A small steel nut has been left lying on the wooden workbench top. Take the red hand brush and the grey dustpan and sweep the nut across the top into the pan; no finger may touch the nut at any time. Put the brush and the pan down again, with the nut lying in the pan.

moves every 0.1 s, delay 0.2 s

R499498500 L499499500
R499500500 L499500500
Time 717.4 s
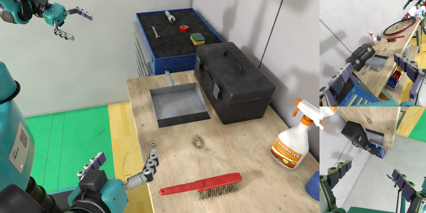C543 R480608326524534591405528515116e400523309 L420603476588523459453529417116e348514443

R499505500e501507500 L499505500e500507501
R499512500e501514500 L499512500e500514500
R499521500e501522500 L499521500e500522501
R499527500e503527498 L499528500e502527505
R498531500e504530498 L498531500e502530508
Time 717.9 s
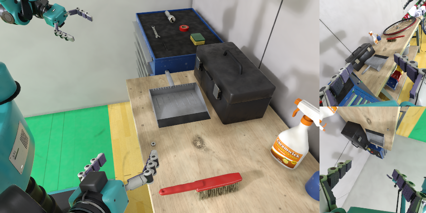C543 R480610326524534591405528515116e400524309 L421605476588524459453529417116e348516443

R498532500e503531498 L498532500e502531506
R498530500e502531499 L498530500e501530503
R499528500e501530499 L499529500e501530502
R499528500e501530500 L499528500e501529500
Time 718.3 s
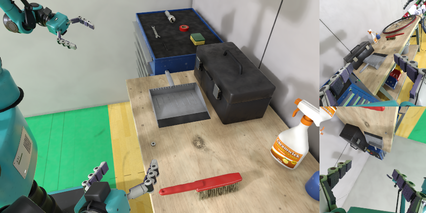C543 R480620326524534591405528515116e401533308 L421614476588523459453529417116e349524445

R499526500e500529500 L499526500e500529499
R499528500e501530500 L499527500e500529500
R499527500e500530500 L499527500e500529500
R499527499e500530500 L499527500e500529500
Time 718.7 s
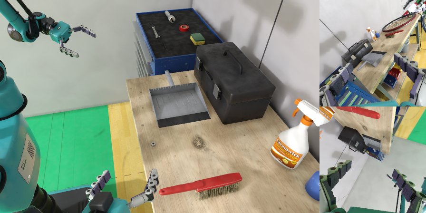C543 R480629326524534591405528515116e401542308 L421623476588523459453529417116e349534446

R499527500e500529500 L499527500e500529500
R499527500e501529500 L499528500e500529501
R499526500e500529500 L498527500e500529500
R499525500e499529501 L498526500e500529498
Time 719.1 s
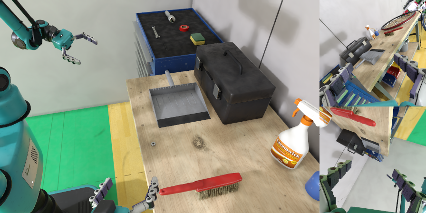C543 R480638326524534591405528515116e401551308 L421632476588524459453529417116e349543445

R499522500e497527502 L499522500e498527492
R499516500e497521502 L499515499e499521493
L499508499
hold
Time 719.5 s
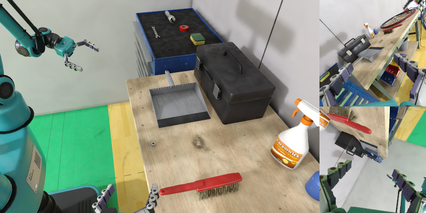C543 R480646326524534591405528515116e400560308 L420641476588524459453529417116e349552445

hold
hold
R502499501495500492497 L511500503501502502497
R507498503490499484492 L524501505503505504492
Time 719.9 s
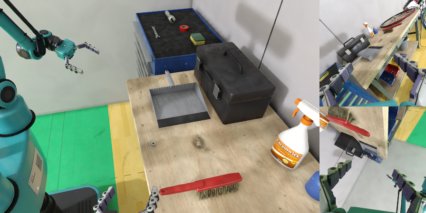C543 R480649326524534591405528515116e399563309 L420643476588524459453529417116e348554443

R512498506483498474500 L541502508505509507500
R516498509478497467495 L553504510507511509489
R519499510473496462500 L561505512508512511500
R519499510470494461494 L565506512508513511494
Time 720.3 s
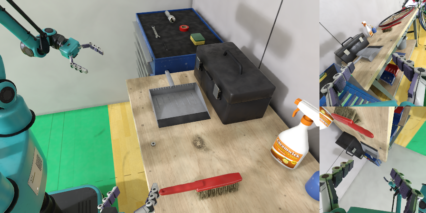C543 R482648327528538588410541511108e397561311 L426644477585528456449529419108e350555443

R520500510468493461500 L566507512508514511500
R520501509466492463495 L567509512508514511495
R520503509465491464500 L567511512508514511500
R520505509463489466494 L567513512508514511495
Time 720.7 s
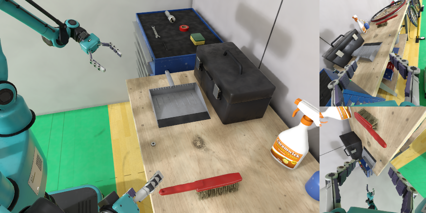C543 R488649330541549577433574488098e390557318 L446646480574541447434529430097e358557447

R520507509462488468500 L566515512507514511500
R521509509460487470495 L566516511507514511494
R520511509459487472500 L565518512506514510500
R520512509458486474495 L565520511506514510495
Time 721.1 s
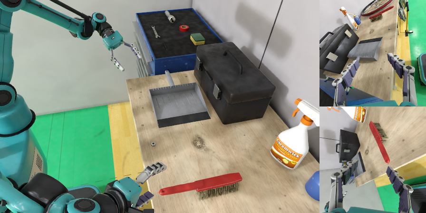C543 R495651333553559561467581451088e384554324 L467650484559554440421525444088e371564454

R520514509457485477500 L564521512506514510500
R520515509457485480495 L563522511506514510496
R519516508458485483500 L560522511506514509500
R517515507460486485500 L555521509505513508500
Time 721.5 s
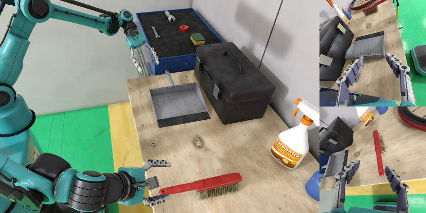C543 R502655336563565542497556417078e382554328 L487656488542564436411518459078e388577462

R514512506467488489500 L544517507504510506500
R510508504475491492500 L532513504503507505500
R506504502485494496500 L518507502
R502501500492497498500 L508503500501502501497
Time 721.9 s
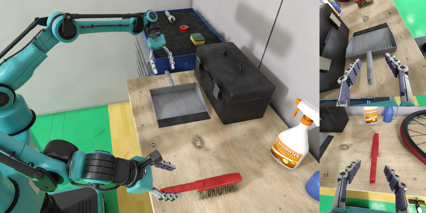C543 R508660338570568522518514403073e384554331 L505663491526571434404511474074e405601468

hold
hold
hold
hold
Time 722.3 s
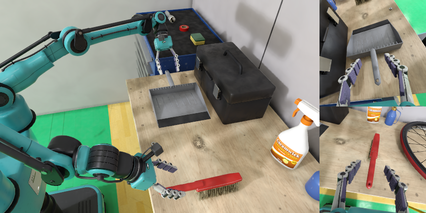C543 R509661339571568517523500403074e386554332 L510665492522572434403508478071e410614470

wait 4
R498498498 L498496498
hold
hold
R499498499
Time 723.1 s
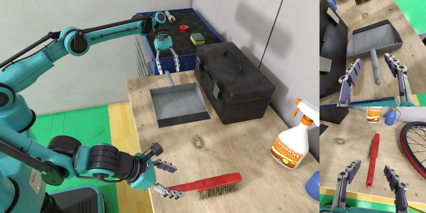C543 R509661339571569516523500403074e386554332 L510665492522572434403509477071e410614470

L498498499
hold
hold
R504506500500500500488 L500506494500500500491
R510513502500500500477 L502514489500500500480
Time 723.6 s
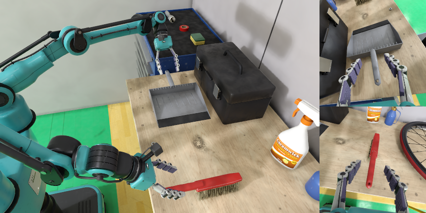C543 R509661339571569516523500403073e386554332 L510665492522572434403509478071e410613470

R516521503 L504521484
R518524503501500500472 L505524483500500500486
R516523503 L504522484
R513519503 L503518487
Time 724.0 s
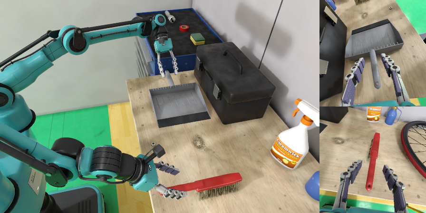C543 R512664340571568516523500403056e391556332 L511669490522572434403509478051e410612469

R508512502 L502511490
hold
hold
R499499499500500500460 L499499499501500500460
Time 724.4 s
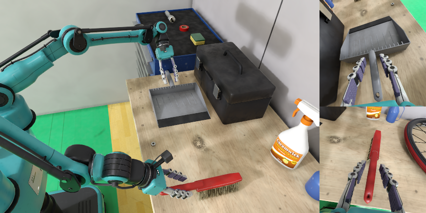C543 R517672341571568517523501403044e400560332 L512676485522572434403509477044e411611467

R499498499500500500460 L498499500501500500460
R499498499500500500460 L499499500500500500460
R500498499500500500460 L499498499500500500467
R499499500500500500473
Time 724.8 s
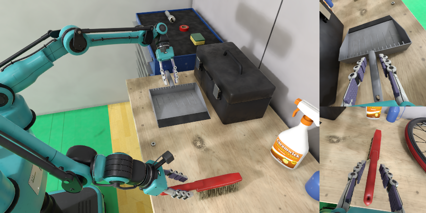C543 R517672341571568517523500403043e401560332 L512676485522572434403509477032e411611467

L499498499
hold
hold
hold
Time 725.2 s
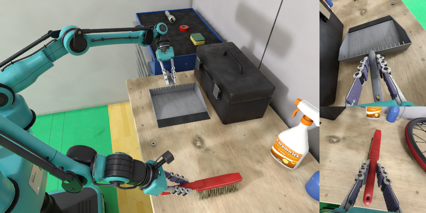C543 R517672341571568517523500403021e400560332 L512676485521572434403508477023e411612467

hold
R499488499 L498492499
R497478500 L496487498
R490471505500501500500 L493481497
R479473512500502498500 L489480495
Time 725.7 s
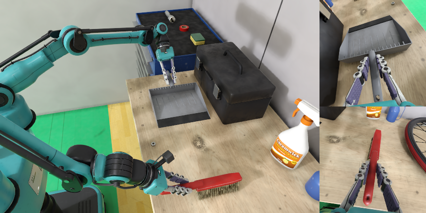C543 R517671341570569517523500403021e400560332 L512676485521572434403508477022e411611467

R465481521500504498500 L486482493500503500500
R454490528500505498500 L482486490499505501500
R446496533500505499500 L477491487499509503500
R443499536500505499500 L471494485499510504500
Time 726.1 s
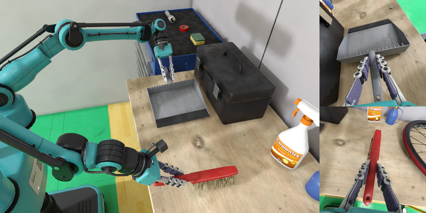C543 R511664345571569514520500402021e390556333 L509670483521573435403508478022e409605466

R442500536501505499500 L468496483499512505500
R441501536501505500500 L468497483500511504500
R441501536501505500500 L473499486500510504500
R441501536501505500500 L478500488500509503500
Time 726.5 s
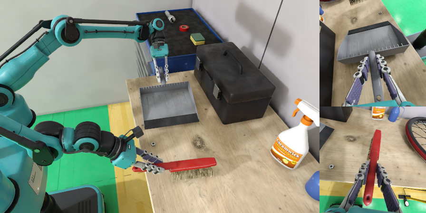C543 R491664358572569509513499401021e375552336 L500669478510573433401504490022e407598463

R442501536501505499500 L482503490499507503500
R442501535501505499500 L485505492
R445501533501505499500 L489508493
R449501531501504500500 L492511495500501500500
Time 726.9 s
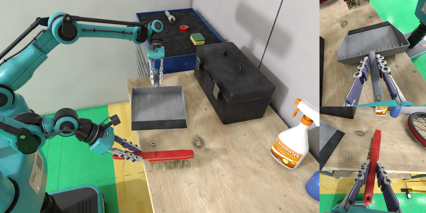C543 R473665369573569505507500400021e366551335 L494670475502573432400500498022e406596462

R459500525501503500500 L494511496
R469500519500502500500 L496510498
R481500511 L498506498
hold
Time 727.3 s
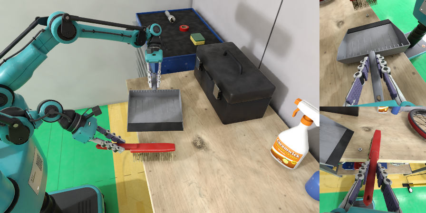C543 R460666378573568502503500400021e363551333 L492674474501573432400500498022e406596462

L499500499
hold
hold
R499506505501500499500 L499498499502500500500
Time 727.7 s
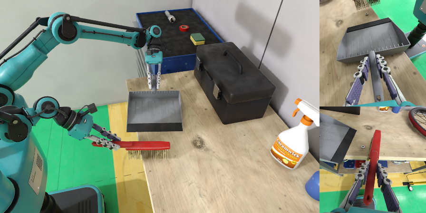C543 R457666380573569501502500400021e362551333 L492675474501573432400500499022e406596462

R498514512
R498516524
R498512534
R498505543
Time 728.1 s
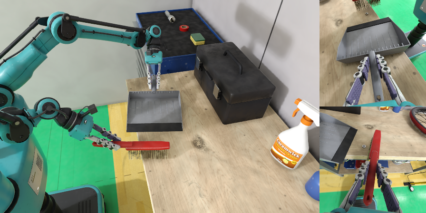C543 R457670383573568502502500400021e368552339 L491675474501574432400500498022e406596462

R497501547
R497499548
R498498549
R498497549
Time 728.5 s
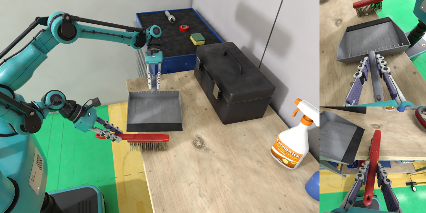C543 R457671395573569501501500400021e373553346 L492676474501574433400500498022e406596462

R498496549
R498495549
R498494549
R498495549501499499500
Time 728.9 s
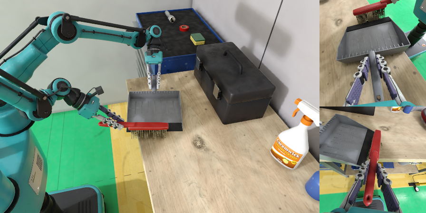C543 R457671410573569501501500400021e376555354 L492676474501574433400500498021e406596462

R498494547
R498488538
R498480525
R499474509
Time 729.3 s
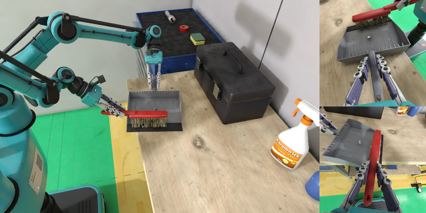C543 R456670426573568501501500400021e377557362 L491676474501574433400500498021e406596462

R498473498
R499480494
hold
hold
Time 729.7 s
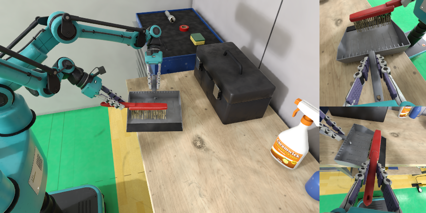C543 R456663430573569502502501400021e375556360 L491676474501574433400500498021e406596462

hold
hold
hold
R506496488 L500493499500500500500
R515495476 L502489500499500500500
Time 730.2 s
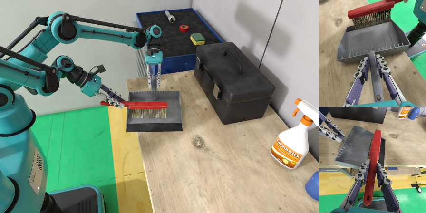C543 R456662429573569502502501400021e374556357 L492676474501574433400500499021e406596462

R526493460 L504485501497500500500
R533492449 L506485502496500500500
R538491442 L507487504496499500500
R540492439 L508490505496498499500
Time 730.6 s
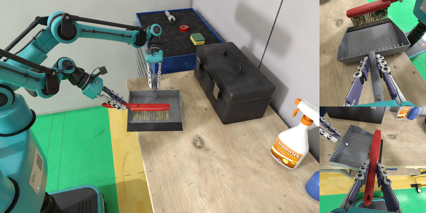C543 R460661424573569502502501400021e374555354 L492674475501574433400500499022e406596462

R541493438500499498500 L510492506497495499500
R541495437500498498500 L511494507498493499500
R541498437500497498500 L514495508498492500500
R541500437499496498500 L517496510499491500500
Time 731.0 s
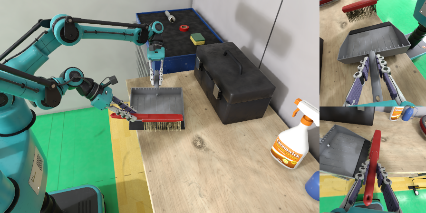C543 R472659406572569503503501400021e373553345 L495671476502571430400500497022e407599463

R541501438499496498500 L518497510499491500500
R542501438499495499500 L517498510499491500500
R542501438500495499500 L514498508499491500500
R542501437500495499500 L511499506499493499500
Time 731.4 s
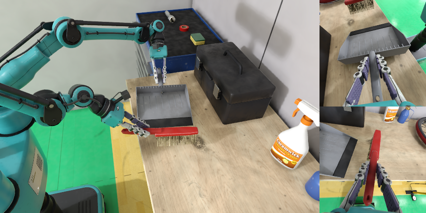C543 R485660387572569506508501400021e374552340 L500670479508571430401500488022e408602465

R542501437500495498500 L509499504499494499500
R541501437499495498500 L507500504500496500500
R541502437499495498500 L506501503
R541502438499496498500 L505502503
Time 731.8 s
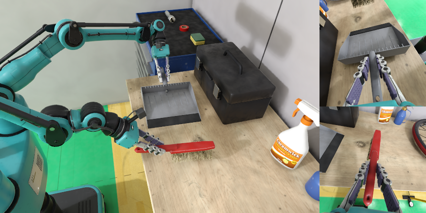C543 R498661368572569511514501401021e379553338 L504671482515570430402500480022e409605466

R538505443500496499500 L505504503502499501500
R532508451500497499500 L504506502
R521515466 L502507501503499501500
R511521480499499499500 L501507501
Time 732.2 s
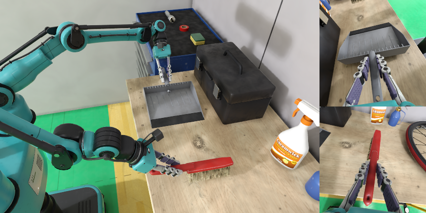C543 R511662349571569515520501402021e388555334 L507672483516570431402500478022e410608467

R504522491 L500506501503500500500
R501519497 L500506501
R500512499500500499500
hold
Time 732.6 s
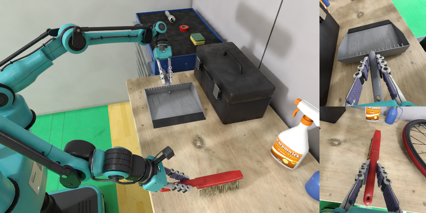C543 R517669341571569516522500402021e397558332 L507674484516572432403500478022e410610467

L499499499
R498499499500500501500
hold
hold
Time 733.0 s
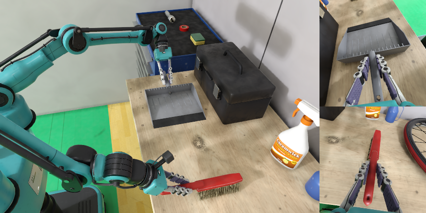C543 R517672341572568516522500402021e401560332 L508676484516572433403500478022e411610467

R499499499500500501510 L499499499502500500510
R499499499500500501503 L499499499502500500503
R500499499500500501516 L499499499501500500518
hold
R499499500
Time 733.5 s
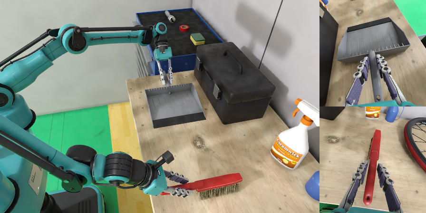C543 R517672340571568516522500402026e400560332 L508676484516573433403501478029e411610467

hold
hold
hold
R498497499500500500509 L499496500501500500509
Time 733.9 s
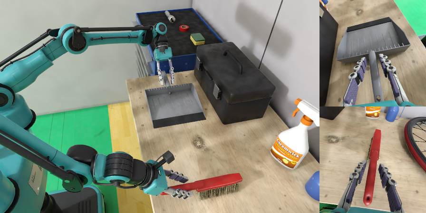C543 R517672341571569516522500402040e401560332 L508676484516573433403500478040e411610467

R493488498 L498487505
R486477496500500500516 L495476511500500500520
R479465494 L491463514
R475457494500500500540 L487454512500500500540
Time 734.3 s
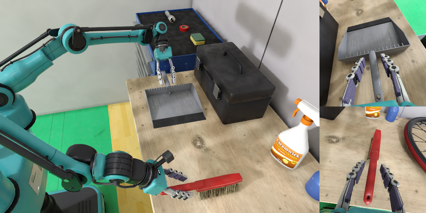C543 R517671340571569516522500402052e400560332 L508675485515573434402500478052e411610467

R475451494 L483449501500500500534
R477450494500500499540 L480450491500500500537
R481455494500500499520 L481456486
R485464495 L484466486
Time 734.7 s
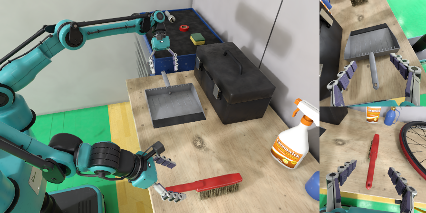C543 R508656339570569516522500402112e381553332 L503659487515573434402500478113e407602467

R491477497 L490479490
L495489494
L498495497500500500500
R499497499
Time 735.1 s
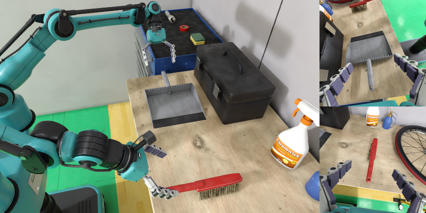C543 R505648338571569516522500402116e371552332 L499651484515573434403500478116e403594464

hold
hold
hold
hold
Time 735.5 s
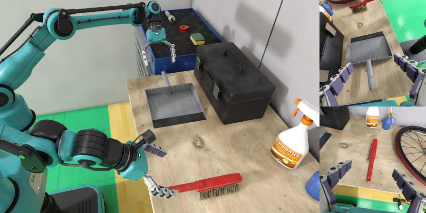C543 R505647338571569516522500402116e370552332 L499651484515573434403500478116e403593463

hold
hold
hold
hold
